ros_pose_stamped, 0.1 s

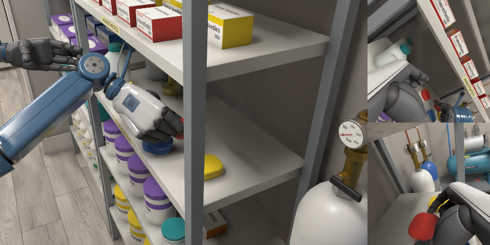R 754 -350 66, 74 -5 -67, -6 -100 0, 48, tips 22 18 177, 22 110 178, 9 64 89, -14 61 79, -31 59 72. L 504 26 196, 25 -97 4, -96 -24 12, 136, tips 21 15 175, 30 -148 177, 6 -149 178, -18 -150 173, -40 -147 146. Camera 383 -1058 555, 40 76 -51, 88 -47 -1
right_pose: {position: {x: 0.7539, y: -0.3495, z: 0.0663}, orientation: {x: 0.912, y: -0.028, z: 0.409, w: 0.015}}
right_gripper: {position: 0.0478}
right_thumb: {thumb_x: 0.0217, thumb_y: 0.0176, thumb_z: 0.1769}
right_index: {index_x: 0.0215, index_y: 0.1096, index_z: 0.1781}
right_middle: {middle_x: 0.0093, middle_y: 0.0638, middle_z: 0.0893}
right_ring: {ring_x: -0.0142, ring_y: 0.0611, ring_z: 0.0794}
right_little: {little_x: -0.0313, little_y: 0.0592, little_z: 0.0723}
left_pose: {position: {x: 0.5036, y: 0.0263, z: 0.1959}, orientation: {x: 0.570, y: -0.393, z: 0.543, w: 0.475}}
left_gripper: {position: 0.1363}
left_thumb: {thumb_x: 0.0213, thumb_y: 0.0154, thumb_z: 0.1753}
left_index: {index_x: 0.0299, index_y: -0.1484, index_z: 0.1770}
left_middle: {middle_x: 0.0057, middle_y: -0.1490, middle_z: 0.1779}
left_ring: {ring_x: -0.0178, ring_y: -0.1499, ring_z: 0.1726}
left_little: {little_x: -0.0399, little_y: -0.1470, little_z: 0.1459}

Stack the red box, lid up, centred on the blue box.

right_pose: {position: {x: 0.7307, y: -0.3425, z: 0.0651}, orientation: {x: 0.913, y: -0.029, z: 0.407, w: 0.015}}
right_gripper: {position: 0.0324}
right_thumb: {thumb_x: 0.0227, thumb_y: 0.0285, thumb_z: 0.1764}
right_index: {index_x: 0.0225, index_y: 0.0989, index_z: 0.1770}
right_middle: {middle_x: 0.0094, middle_y: 0.0630, middle_z: 0.0889}
right_ring: {ring_x: -0.0144, ring_y: 0.0615, ring_z: 0.0791}
right_little: {little_x: -0.0307, little_y: 0.0592, little_z: 0.0724}
left_pose: {position: {x: 0.5038, y: 0.0261, z: 0.1958}, orientation: {x: 0.571, y: -0.393, z: 0.543, w: 0.474}}
